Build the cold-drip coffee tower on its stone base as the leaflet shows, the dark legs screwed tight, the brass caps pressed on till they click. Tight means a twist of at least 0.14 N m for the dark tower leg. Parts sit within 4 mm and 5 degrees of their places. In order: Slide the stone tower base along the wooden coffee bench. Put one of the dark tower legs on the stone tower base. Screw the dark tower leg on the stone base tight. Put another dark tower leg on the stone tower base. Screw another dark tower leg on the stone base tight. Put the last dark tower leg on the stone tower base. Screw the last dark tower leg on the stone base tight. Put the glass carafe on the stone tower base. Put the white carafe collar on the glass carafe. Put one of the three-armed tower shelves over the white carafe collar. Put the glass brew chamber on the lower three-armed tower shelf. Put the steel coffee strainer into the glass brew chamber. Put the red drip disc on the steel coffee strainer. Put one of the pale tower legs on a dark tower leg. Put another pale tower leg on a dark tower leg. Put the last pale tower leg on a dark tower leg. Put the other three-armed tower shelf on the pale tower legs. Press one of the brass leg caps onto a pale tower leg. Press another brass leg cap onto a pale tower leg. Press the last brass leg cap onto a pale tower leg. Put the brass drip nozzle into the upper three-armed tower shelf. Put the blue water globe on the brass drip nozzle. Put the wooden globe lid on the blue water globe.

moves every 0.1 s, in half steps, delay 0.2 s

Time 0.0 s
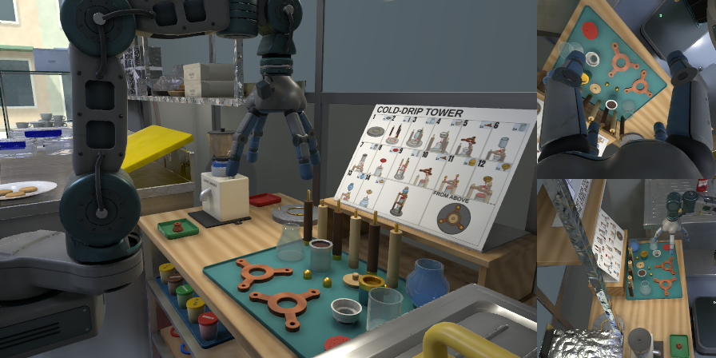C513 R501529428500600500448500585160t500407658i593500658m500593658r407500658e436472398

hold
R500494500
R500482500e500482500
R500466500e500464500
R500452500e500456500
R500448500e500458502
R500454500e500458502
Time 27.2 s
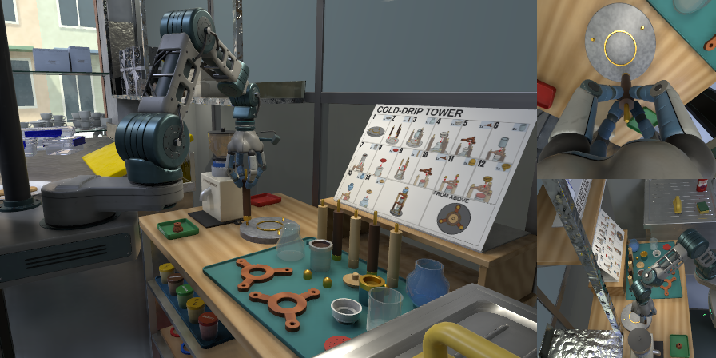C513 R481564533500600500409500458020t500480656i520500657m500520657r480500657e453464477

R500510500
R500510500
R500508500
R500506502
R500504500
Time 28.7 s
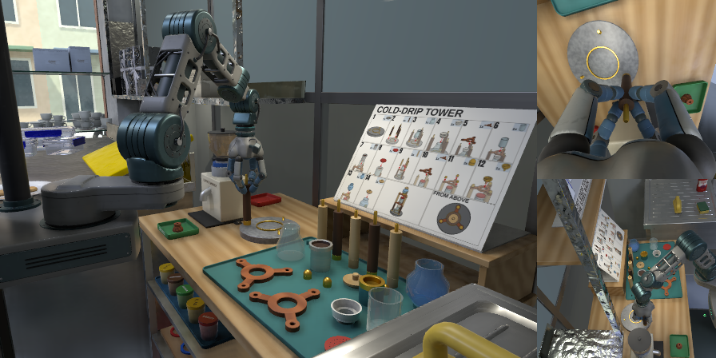C513 R481568534500600500418500557018t500481656i519500656m500518656r481500656e453463480

R500502500500610500500e502500502
R500502500500610500500
R500502498500608500500
R500502500500608502500
R500502500500610502500
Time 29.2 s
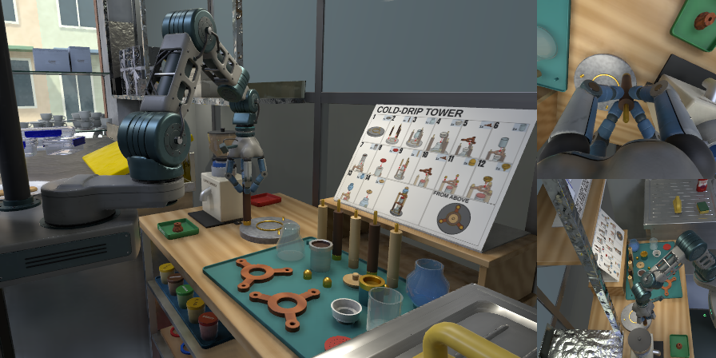C513 R481568534501600500505500600018t500481656i519500656m500518656r481500656e453463481

R498502498500610500500
R498502500500608500500
R498502500500606500500
R498502500500600500500
R498502500500586500500t500510495i481499489m500482490r519499490
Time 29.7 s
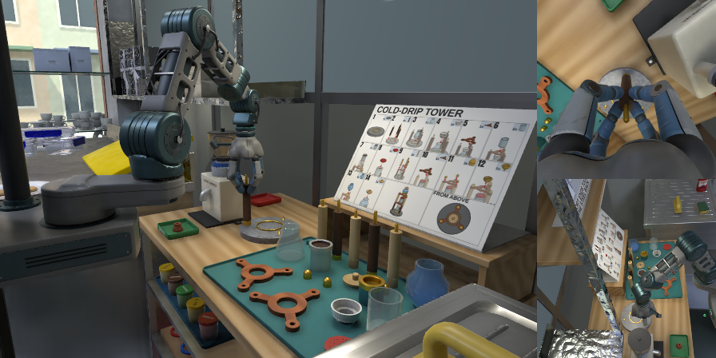C513 R481568534500600500587500549018t500481656i519500656m500518656r481500656e452461482

R498502500500552502500t500504498i493500497m500494497r507500497
R498500500500514502500t500499500i501500500m500501500r499500500
R498500500500466500500t500497500i503500500m500503500r497500500
R498498500500428500500t500495500i505500500m500505500r495500500
R500498500500406500500t500489501i511500500m500510500r489500500
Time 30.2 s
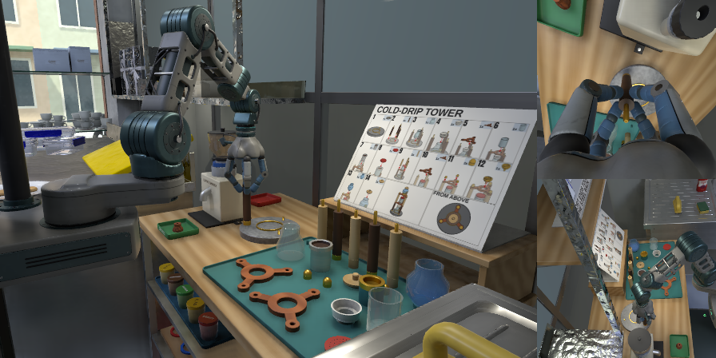C513 R481568534500600500596500527024t500479656i521500657m500522657r478500657e452461483

R500498500500394500500t500491501m500511500
R502500500500390500500t500494501m500507501
R500500500500390500500r497500501
R500500498500390500500
R500500500500390500500e505508489
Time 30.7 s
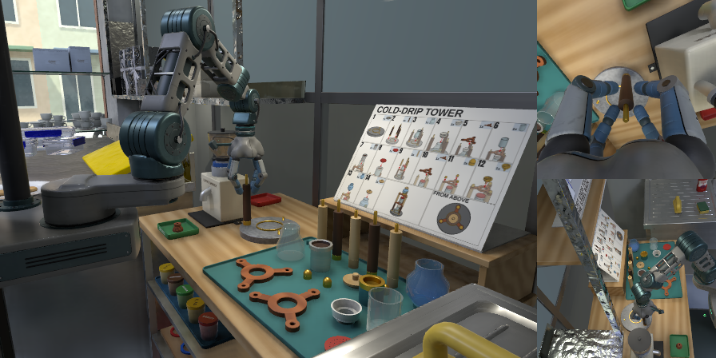C513 R481568534500600500531500595043t500469657i531500657m500532657r468500657e452462481

R500500500500392500500
R500500500500392500500t500504500i496500500m500495500r505500500
R500500500500390500500r506500500
R500500500500390500500t500504500m500495500
R500500500500390500500t500503500i496500501m500497500
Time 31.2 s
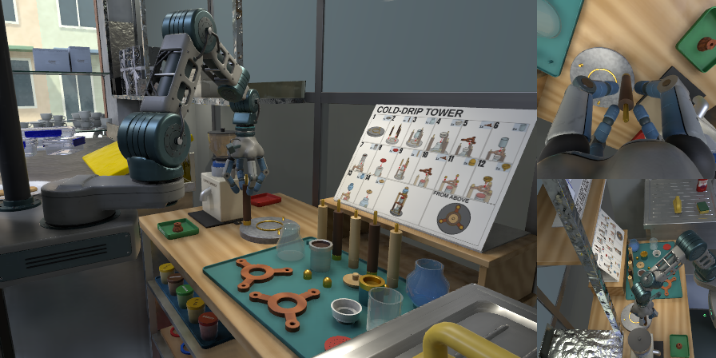C513 R481568534500600500443500582038t500472657i529500657m500529657r471500658e453463480

R500500500500390500500t500504499i495500499m500494498r506500498
R500500500500390500500t500501500i498500500m500499500r501500500
R500500500500392500500t500504499i495500498m500493498r508500498
R500500500500400500500t500503501i497500501m500497501r503500501
R500500500500414500500t500508501i491500501m500497501r504500501
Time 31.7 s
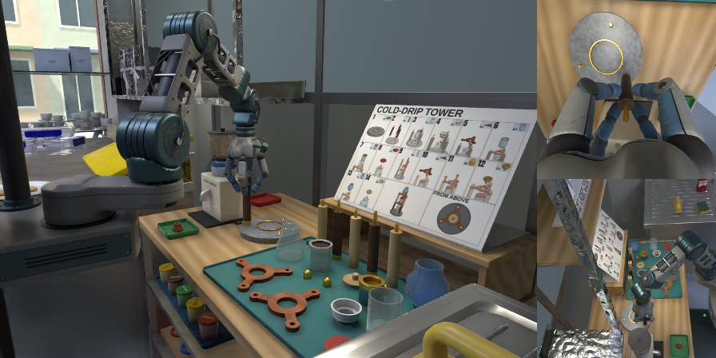C513 R481568534500600500401500486027t500476657i524500656m500522656r478500657e454464479

R500500500500448500500t500503501i498500501m500498501r503500501
R500502500502488500500t500499500i501500500m500496500r505500500
R500504500500534500500t500504498i496500498m500497499r504500498
R500504498500570500500t500511495i484500493m500488494r513500493
R500502498500594500500t500517492i475500488m500480489r520500488
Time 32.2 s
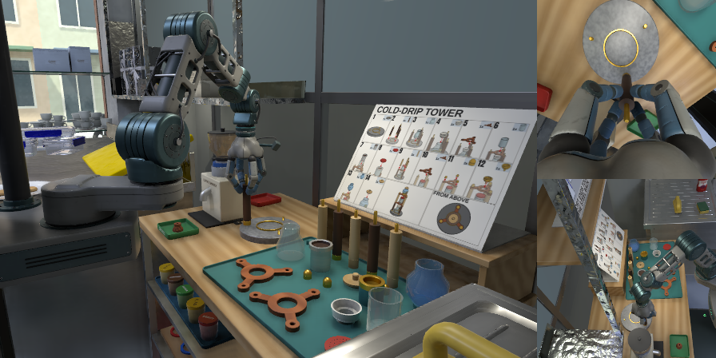C513 R481568534500600500406500465022t500479658i522500658m500520658r481500658e454464479

R500500498500606500500t500520490i471500484m500475485r526500484
R500500500500610500500e500502500
R500500500500610500500
R500500498500610500500
R498500500498610500500
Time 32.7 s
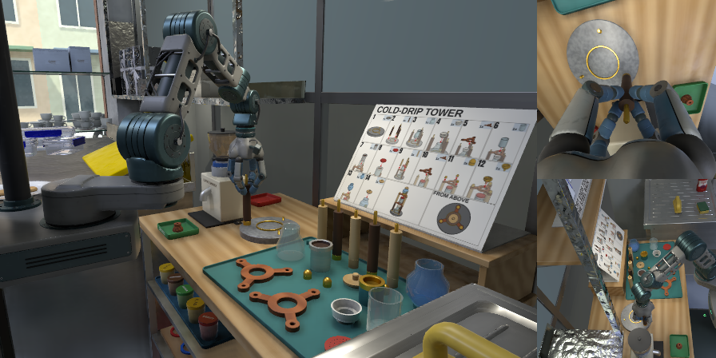C513 R481568534500600500417500556018t500481657i519500657m500519657r482500657e454464479

R498500500500610500500
R498500498500610500500
R498500498500610500500
R498500500500610502500
R498500500500610500500
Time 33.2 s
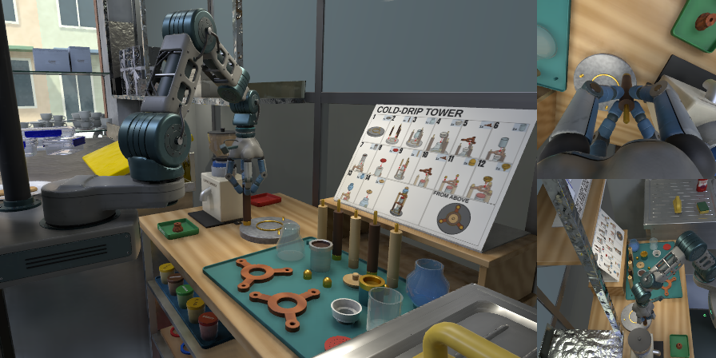C513 R481569534500600500515500599018t500481657i519500657m500519657r482500657e453463481

R498500500500608500500
R498500500500608500500
R498500500500608500500
R498500500500602500500e500498500
R498500500500586500500t500514493i479499489m501481490r520499489
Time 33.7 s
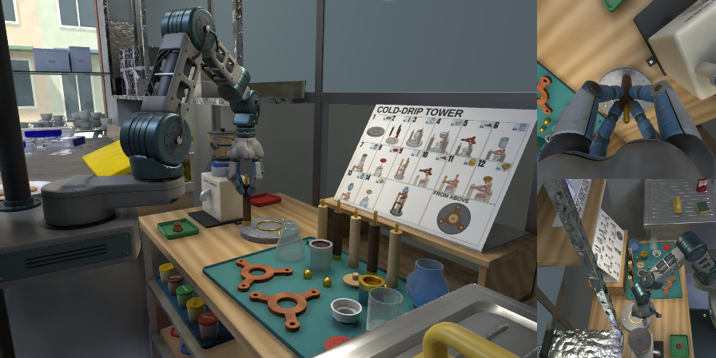C513 R481569533500600500587500549018t500481657i519500657m500519657r482500657e452462483

R498498500502552500500t500505498i493500497m500493497r507500497
R498498500500514500500t500499500i501500500m500501500r499500500
R498496500500466500500t500497500i503500500m500503500r497500500
R500496500500428500500t500495500i505500500m500505500r495500500
R500496500500404500500t500488499i512500499m500511499r488500499
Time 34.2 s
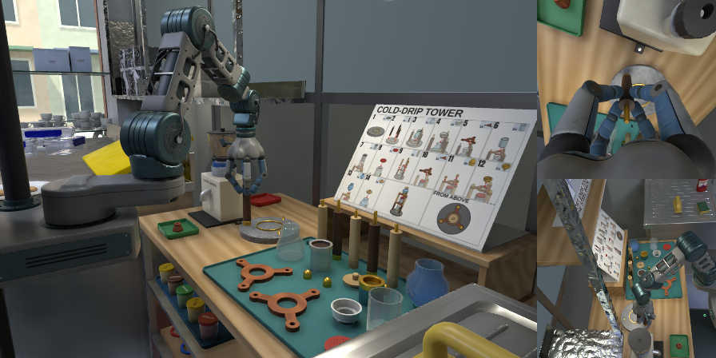C513 R481568533500600500598500520023t500480657i521500658m500521658r480500658e452461482

R500498502500394500500t500490500i510500500m500512500r489500500
R500500500500392500500i507500500m500507500r492500500
R500502500500390500500i502500500
R500500500500390500500
R500500500500390500500
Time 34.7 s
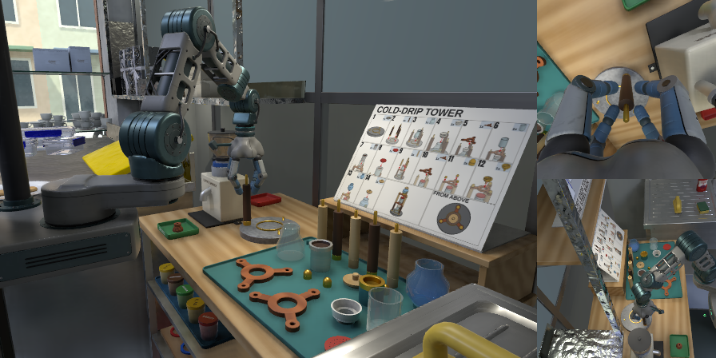C513 R481568534500600500541500591045t500469657i532500658m500532657r468500657e453462481

R500500500500390500500
R500500500500390500500t500504500i495500500m500496500r505500500
R500500500500392500500
R500500500500392500500t500504500m500496500
R500500500500390500500t500501500i499500500m500499500r501500500
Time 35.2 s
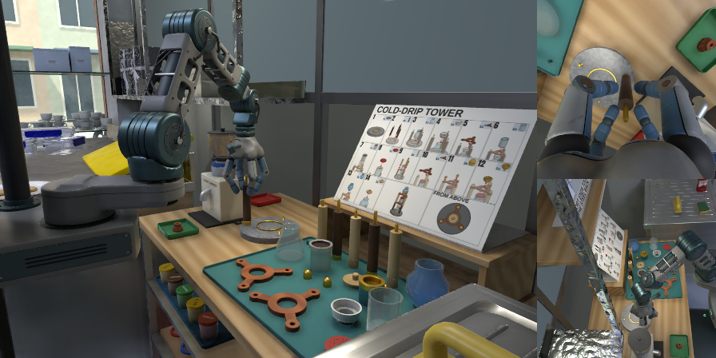C513 R481568534500600500444500583039t500471657i529500657m500530657r471500657e453463480

R500498500500390500500t500504498i493500497m500493497r507500497
R500500500500390500500t500502500i499500500m500497500r502500500
R500500500500392500500t500504499i493500498m500493498r507500498
R500500500500400500500t500502501i499500501m500499501r501500501
R500500500502414500500t500506501i496500501m500496501r504500501e503510490
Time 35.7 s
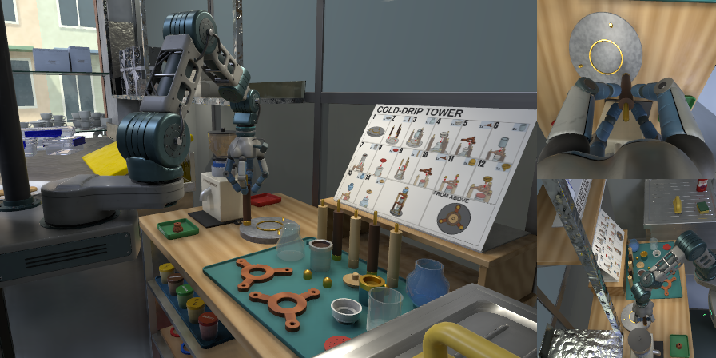C513 R481568534500600500401500486029t500476656i523500656m500523656r477500656e454464479

R500500500502448500500t500505498i492500497m500492497r508500497
Rt500512494i481500491m500481491r519500491
R500500500500498500500t500514491i476500486m500477487r523500486
Rt500510494i482500490m500483491r518500490
hold
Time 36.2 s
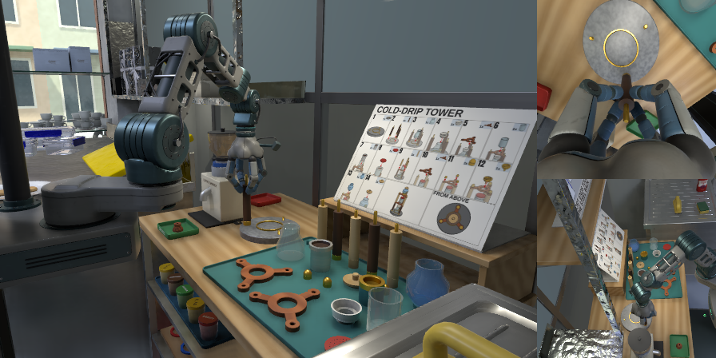C513 R481568534500600500410500456019t500480655i519500656m500519655r481500656e454465478

Rt500510495i482500490r518500490
Rm500483490
R500496500i481500489m500482490r519500489
Rt500511495i480500489
Rr520500489
Rt500512494i479500488m500481489r521500488
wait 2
R500498500500536500500
R500500500500574500500
R500500500500596498500
R500500500500604500500
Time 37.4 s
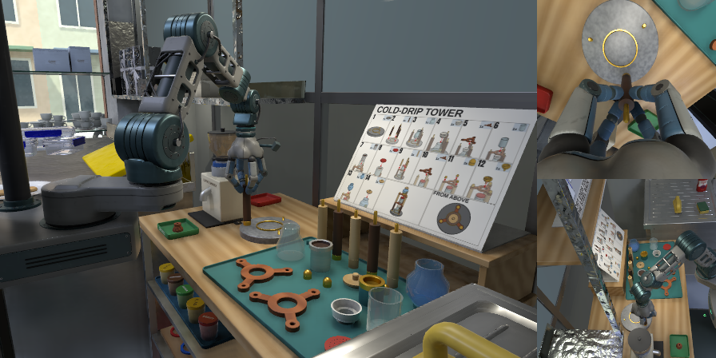C513 R481568534500600500404500473019t500480655i519500656m500519655r481500655e454465478

R500500500500608500500
R500500500500610500500
R500500500498610500500
R500500500500610500500
R500500500500610500500
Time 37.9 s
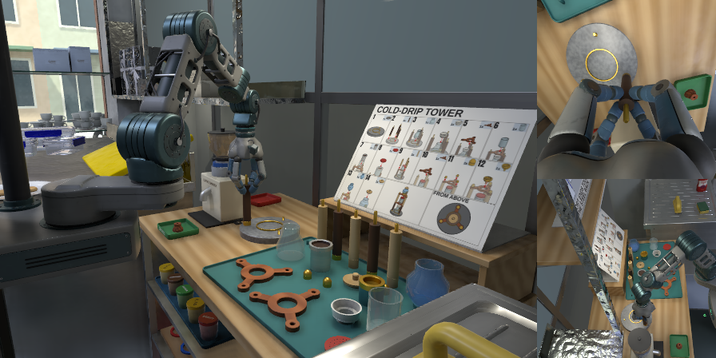C513 R481568534500600500423500564019t500480655i519500656m500518655r481500655e454464480

R500500498500610500500
R500500498500610500500t500511495i479499488r521499488
R500500500500610500500i479499488r521499488
R500500500500610502500i479499488r521499488
R498500500500610502500i479499488r521499488
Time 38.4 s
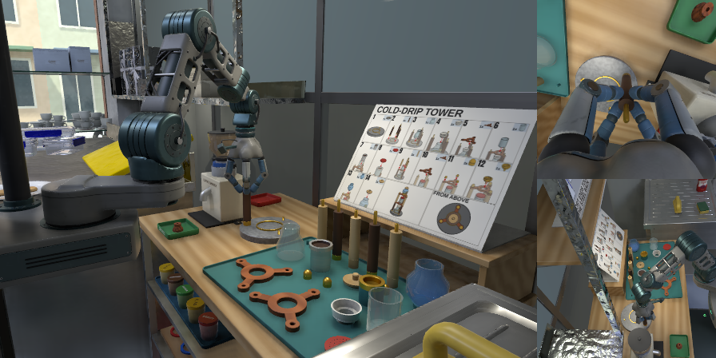C513 R481568534501600500515500599019t500480655i519500656m500518655r481500655e453462481

R498500498500610500500i479499488r521499488e500500502
R498500500500608500500i479499488r521499488
R498500500500600500500i479498488r521499488
R498500500500586500500t500508496i484499491m500485492r516499491
R498498500500552500500t500503499i494500498m500495498r506500498
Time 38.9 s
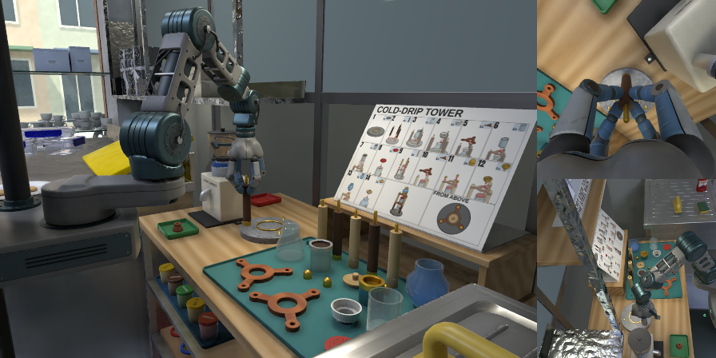C513 R481568534500600500592500540019t500480655i519500656m500519655r481500655e452462482

R498498500500512500500t500499500i501500500m500501500r499500500
R498496500500466500500t500497500i503500500m500503500r497500500
R500496500500430500500t500495500i505500500m500505500r495500500
R500498500500406502500t500491501i510500500m500509500r490500500
R500500500500394502500i509500501m500509501r491500501
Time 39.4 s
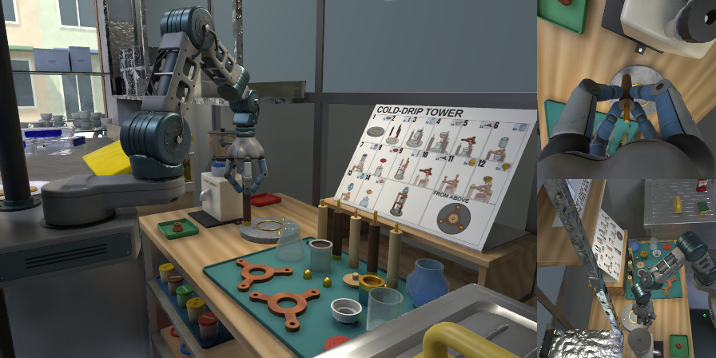C513 R481568534500600500596500527024t500478655i521500656m500522656r478500656e452461482

R500500500500390500500t500494501
R500500500500390500500t500497501i503500501m500503501r497500501
R500500500500390500500
R502500500500390500500m500501501
R500498500500390500500
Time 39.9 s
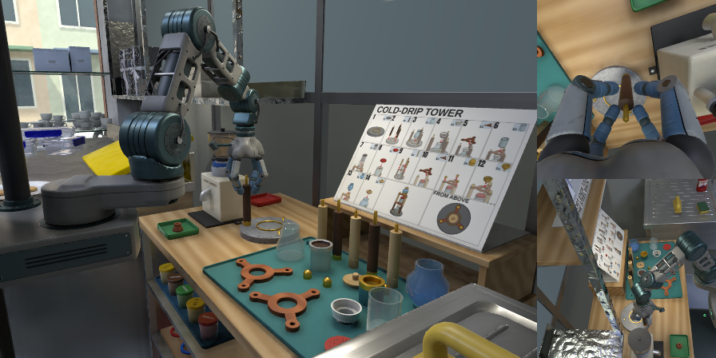C513 R481568534500600500531500595042t500469657i531500657m500531657r469500657e453462481

R500500500500392500500t500504500i496500500m500496500r504500500
R500500500500392500500
R500500498500390500500t500504500i496500500m500495500r504500500
R500500500500390500500i498500499m500498499r502500499
R500500500500390500500t500507497i489500496m500489496r511500496
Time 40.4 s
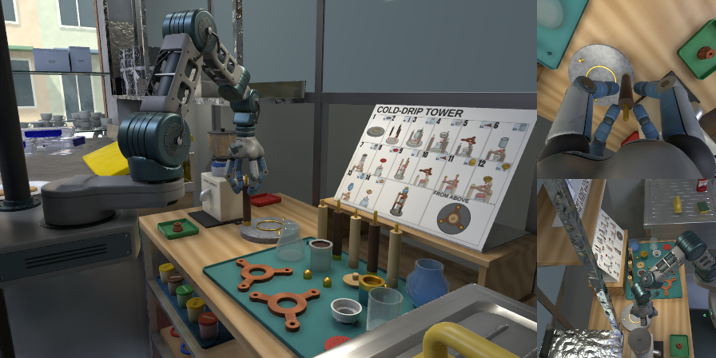C513 R481568534500600500436500576037t500472657i528500657m500528657r472500657e453463480

R500500500500390500500t500502499i496500499m500496499r504500499
R500500500502392500500t500506497i490500496m500490496r510500496
R500500500502400500500t500506502i496500502m500496502r504500502e503508490
R500500500500414500500t500500501i499500500m500499500r501500500
R500500500500448500500t500504498i490500495m500491496r509500496
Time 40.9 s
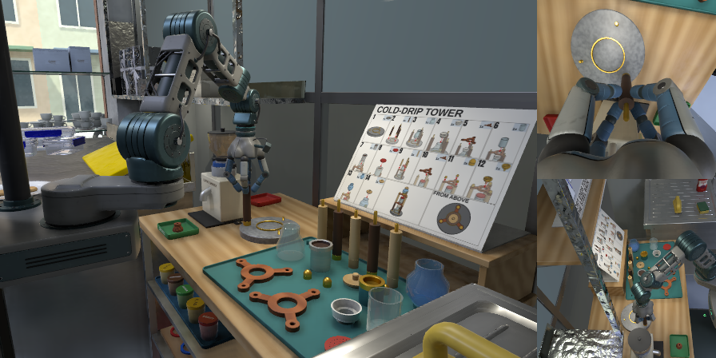C513 R481568534500600500403500478022t500479655i521500655m500520655r480500655e454465479

R500504500500488500500t500510493i480500488m500481488r520500488
R500504500500534500500t500512492i479500487m500480487r521500487
R500502500500570500500t500511494m500481489r519500489
R500502500500594500500t500508496i483500491m500484492r516500491
R500500500500606500500t500510495i480500489m500482490r519500489
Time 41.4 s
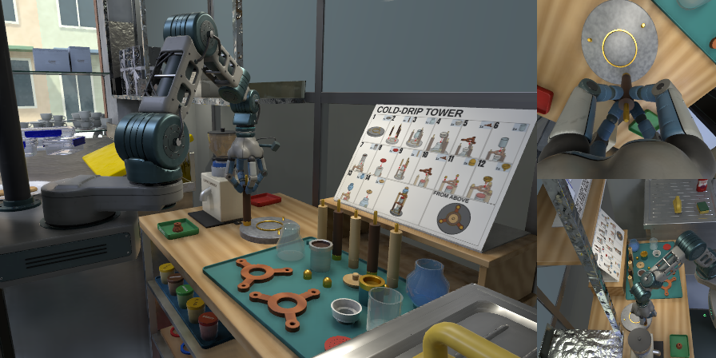C513 R481568534500600500402500480019t500480654i519500655m500518654r482500654e454465479

R500500500500610500500
R500502500500610500500
R500502498500610500500
R500500498498610500500
R500500498498610500500
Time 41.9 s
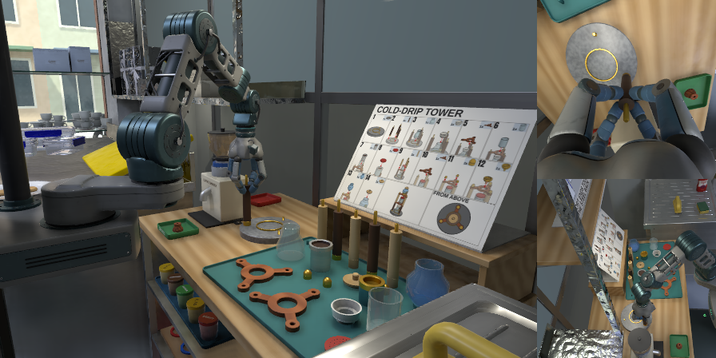C513 R481568534500600501430500572019t500480654i519500655m500518654r481500655e454463480

R500502498500610500500
R500502498500610500500e500500500
R498502498500610500500
R498500498500610500500
R498500498500610502500
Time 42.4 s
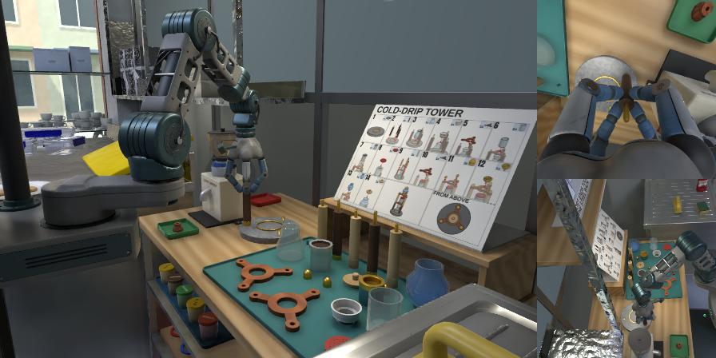C513 R481568534500600500515500599019t500480654i519500655m500518654r481500654e453463481

R498502498500608502500
R498502500500608500500
R498500500498600500500
R498500500500586502500t500507496i485500492m500486492r515500492
R498500500500552502500t500502499i495500498m500495498r505500498
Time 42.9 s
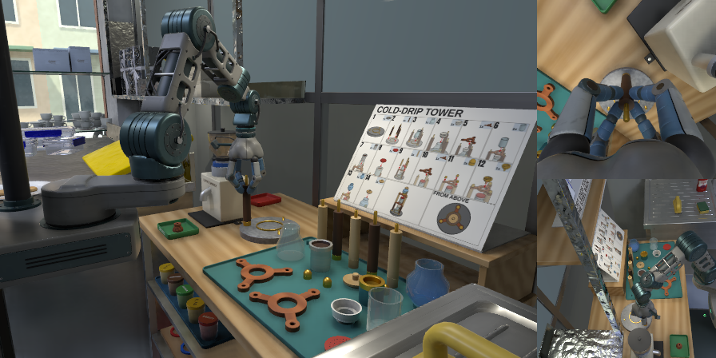C513 R481568534501600500592499540019t500480654i519500655m500518654r481500654e452462482

R498498500500512500500t500499500i501500500m500501500r499500500
R498498500500466500500t500497500i503500500m500503500r497500500
R498498500500428500500t500495500i505500500m500504500r496500500
R498498500500406500500t500496500
R500498500500396500500t500498500m500502500
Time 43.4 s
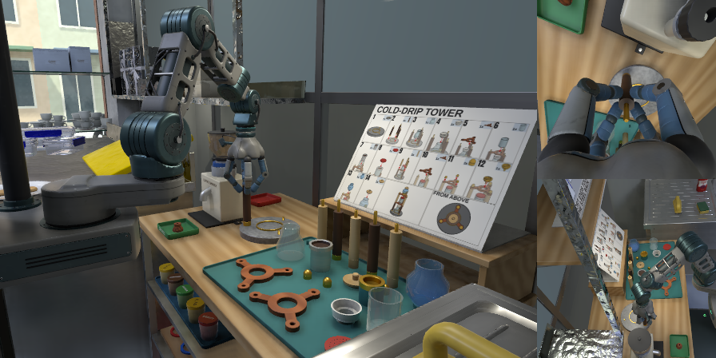C513 R481568533500600500594500535026t500477654i522500655m500522655r478500655e452461482

R502498500500390500500i501500500
R502500500500390500500t500498501i503500501m500504501r496500501
R500500500500390500500t500496502i504500502m500505502r494500502
R498500500500390500500t500495502i505500502m500506502r494500502
R500500500500390500500t500496502m500505502r495500502
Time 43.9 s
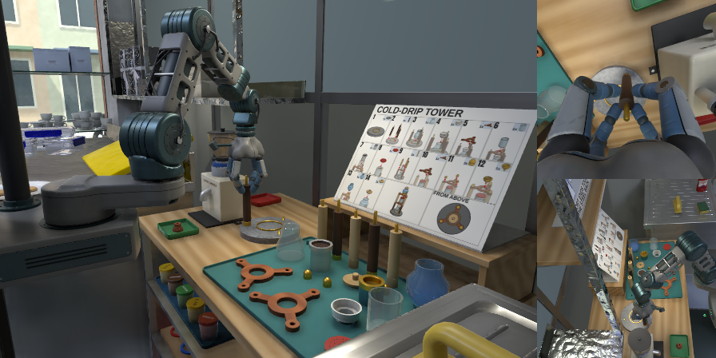C513 R481568534500600500521500598034t500473655i527500656m500526656r474500656e453462481

R500500500500390500500t500502501i497500501m500498501r502500501e505508491
R500500500500392500500t500503501
R500500498500392500500t500504500r504500500
R500500502500390500500t500502499i496500498m500496498r505500498
R500500500500390500500t500507498i489500496m500489496r511500496
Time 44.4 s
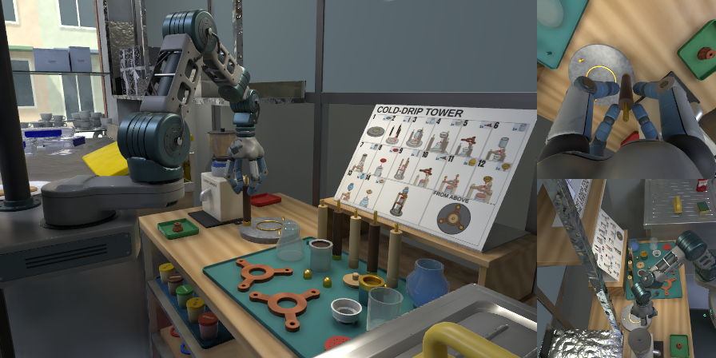C513 R481568533500600500436500577035t500473657i526500658m500527657r473500657e454464479

R500500500500390500500t500502500i497500499m500497499r503500499
R500500500500392500500t500504499i493500498m500493498r506500498
R500500500500400500500t500502501i505500502m500505502r495500502
R500500500502414500500m500505502
R502500500502448500500t500499500i499500500m500500501r500500501
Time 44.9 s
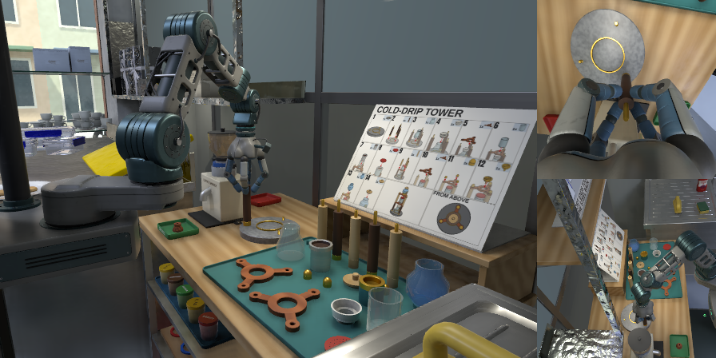C513 R481568534500600499401500486023t500477656i521500656m500520655r479500655e454465479

R500500500t500506497i487500495m500488495r513500495
Rt500513493i476500488m500476488r524500488
R500498500500500500500t500515492i475500486m500476486r524500486
R500498500t500509496i484500492m500485493r515500492
Rt500508496m500486493r514500493
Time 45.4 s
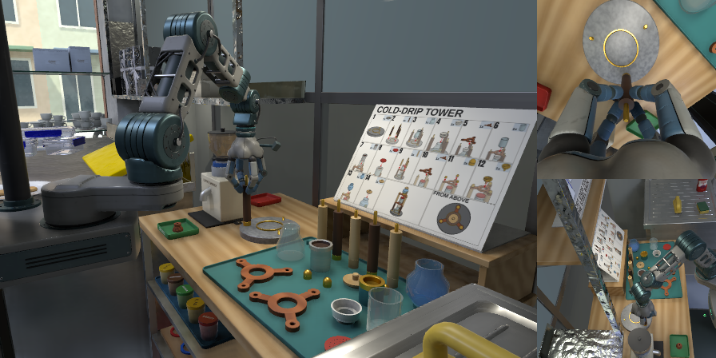C513 R481568533500600500410500456019t500481655i519500656m500519655r481500655e454465479

R500498500500506500500
R500500500500536500500
R500502500500570500500
R500502500500594500500t500509496i483500491m500484492r516500492
R500502500500606500500t500511495i481500490m500482491r518500491
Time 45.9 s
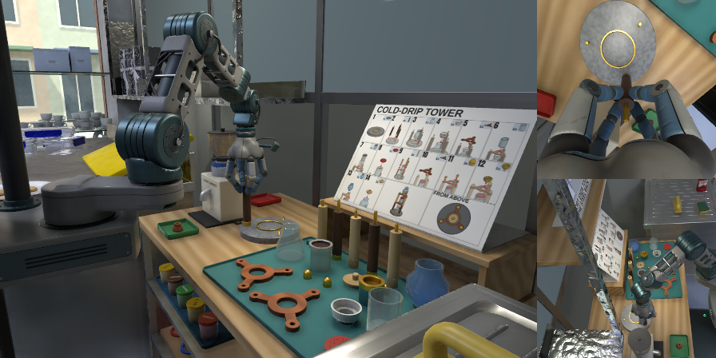C513 R481568534500600500402500480019t500480655i519500656m500519655r481500656e454464479

R500502500500610500500t500512494i478500488m500480489r521500489e500502502
R500502500498610500500t500513493i477500487m500479488r522500488
R500502500498610500500
R500502500500610500500
R500502500500610500500
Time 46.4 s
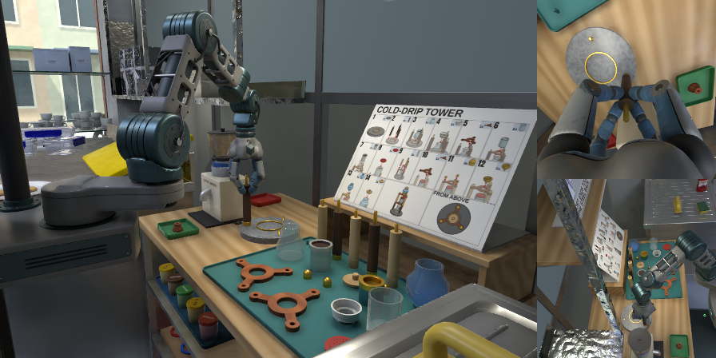C513 R481568534500600500438500579019t500481655i519500656m500518655r481500656e454464480

R500502500500610500500
R500502500500610500500
R500502500500610500500
R500502500500610500500
R500502500500610500500
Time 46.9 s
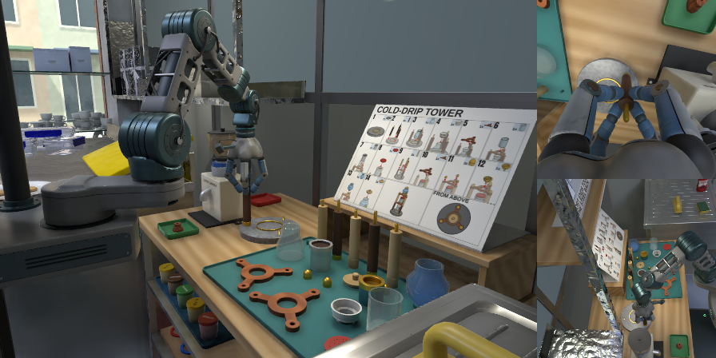C513 R481568534500600500525500597019t500481655i519500656m500518655r481500656e453462481

R500502498500608502500e502500502
R500502498500608502500
R498502500500600500500
R498502500500586500500t500510495i482500490m500484491r517500491
R498500500500552500500t500503498i494500497m500494497r506500497
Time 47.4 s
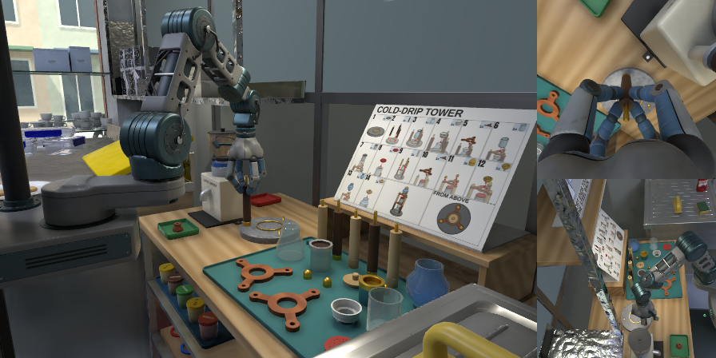C513 R481569534500600500595500532019t500481655i519500656m500518655r481500656e452462482

R498500500500514500500t500499500i501500500m500501500r499500500
R498498500500466500500t500497500i503500500m500503500r497500500
R500498500500428502500t500495500i505500500m500505500r495500500
R500498500500406502500t500490501i510500500m500509500r490500500
R500498500500396500500t500492502i509500501m500510501r490500501
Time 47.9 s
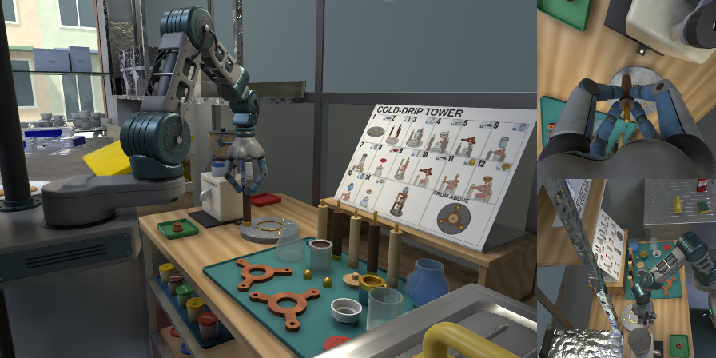C513 R481568534500600500594500535026t500478655i522500656m500522656r478500656e452462482

R500500500500390500500m500507501r493500501
R502500500500390500500t500498501r497500501
R502500500500390500500i502500501m500501501
R500500500500390500500
R498500500500390500500
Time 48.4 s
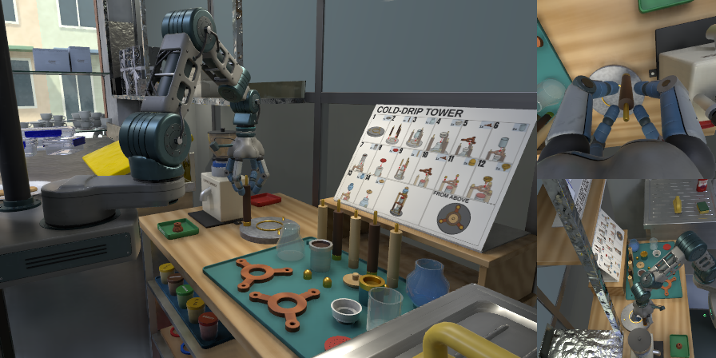C513 R481568534500600500521500598042t500470657i530500657m500531657r469500657e453463481

R500500500500392500500t500504500i496500500m500496500r504500500
R500500500500392500500i495500500m500495500
R500500500500390500500t500504500m500495500r504500500
R500500500500390500500t500499500i499500500m500499500r500500501
R500500500502390500500t500504498i493500497m500493497r507500497e503506490
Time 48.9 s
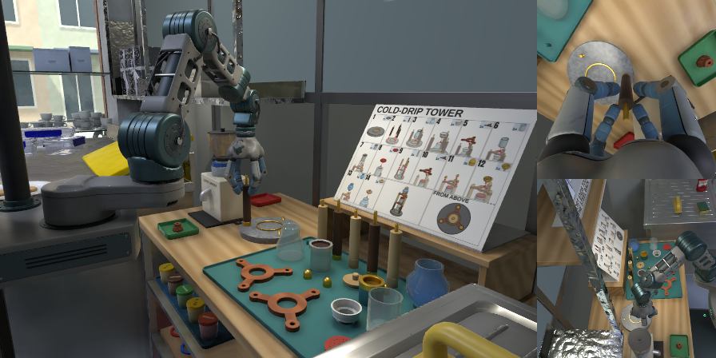C513 R481568534500600500428500569035t500473657i527500657m500527657r472500657e454463480

R500500498502390500500t500501500i499500500m500499500r502500500
R500500498500392500500t500504499i494500498m500494498r506500498
R500500502500400500500t500501501i499500501m500499501r501500501
R500500502500414500500t500505501i496500501m500496501r505500501
R500500498500448500500t500505498i492500497m500492497r509500497
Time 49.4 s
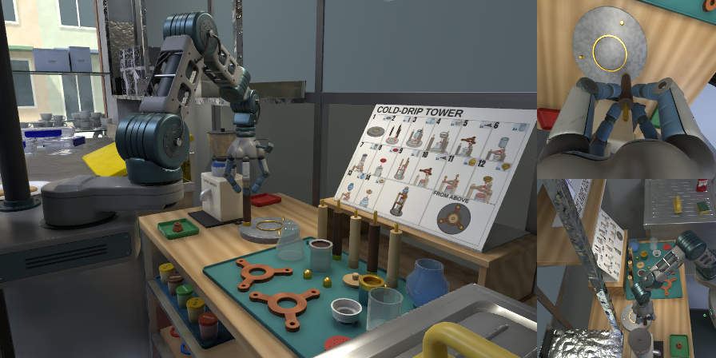C513 R481568534500600500403499478028t500476656i523500656m500523656r477500656e454465479

R500502500500488498500t500513494i480500490m500480490r520500490
R500504500500534498500t500517491i474500486m500475486r525500486
R500502500502570500500t500515493i476500487r523500487
R500502500502594500500m500478488
R500502500500606500500
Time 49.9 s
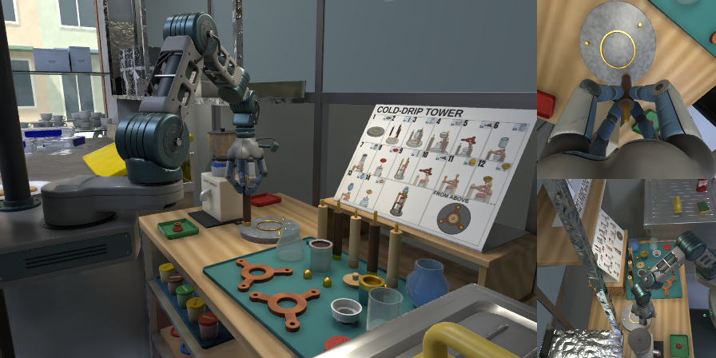C513 R481569534500600500401500489019t500481655i519500656m500518655r481500655e454465479

R500502500500610500500
R500502500500610500500
R500502500500610500500e502502502
R500502500500610502500
R500502500500610502500
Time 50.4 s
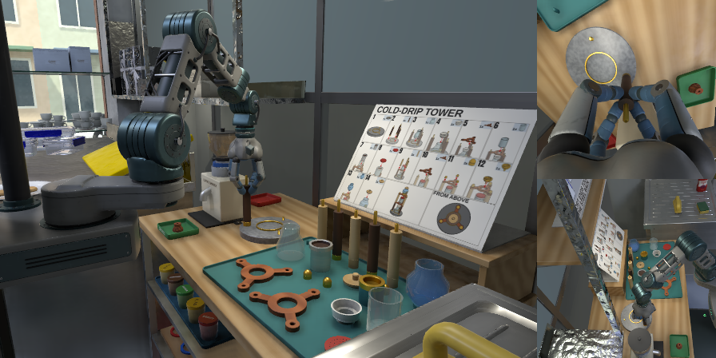C513 R481569534501600500430500572019t500481656i519500656m500518655r481500655e454464480

R500502500500610500500
R500502500500610500500
R500502498500612500500
R500500498500612500500
R500500498500610500500
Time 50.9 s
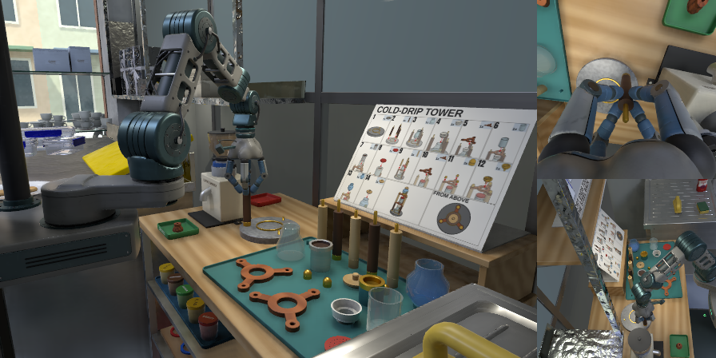C513 R481569534500600500534500594018t500480656i518500656m500518655r481500656e453463481

R500500498500602500500
R500500498500592502500
R500500498500578502500
R500500498500564500500
R500500498500558500500i479499488r524499486
